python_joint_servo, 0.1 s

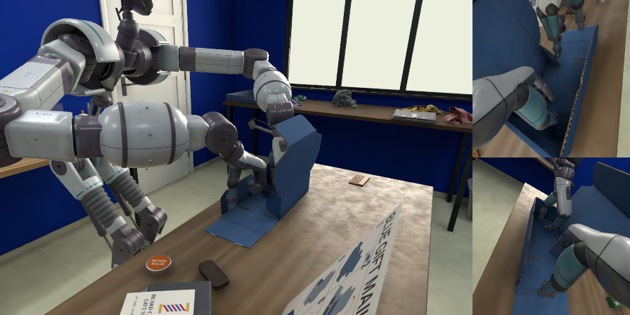R joints 81 67 -66 111 83 -49 -16, 663 -261 63, 2 1 -100, 59 81 2, 68, tips 21 -2 154, 22 119 156, 8 54 93. L joints 115 26 -109 94 82 -42 12, 717 -67 27, -8 13 -99, -48 86 15, 29, tips 22 -33 153, 30 -83 155, 6 -83 155. Torso joints 439. Base. Camera 853 -1024 461, -27 90 -33, 96 29 1
right.servo_j([1.412, 1.163, -1.150, 1.938, 1.446, -0.848, -0.272])
right.gripper.move(0.068)
right.move_thumb(0.021, -0.002, 0.154)
right.move_index(0.022, 0.119, 0.156)
right.move_middle(0.008, 0.054, 0.093)
left.servo_j([2.015, 0.447, -1.910, 1.637, 1.428, -0.733, 0.201])
left.gripper.move(0.029)
left.move_thumb(0.022, -0.033, 0.153)
left.move_index(0.030, -0.083, 0.155)
left.move_middle(0.006, -0.083, 0.155)
torso.move(0.439)
base.move(0.000, 0.000, 0.000)

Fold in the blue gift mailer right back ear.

right.servo_j([1.420, 1.272, -1.150, 2.049, 1.486, -0.838, -0.252])
right.gripper.move(0.058)
right.move_thumb(0.021, 0.007, 0.153)
right.move_index(0.022, 0.113, 0.154)
left.servo_j([2.006, 0.433, -1.921, 1.621, 1.421, -0.739, 0.204])
left.gripper.move(0.038)
left.move_index(0.030, -0.101, 0.157)
left.move_middle(0.006, -0.084, 0.155)
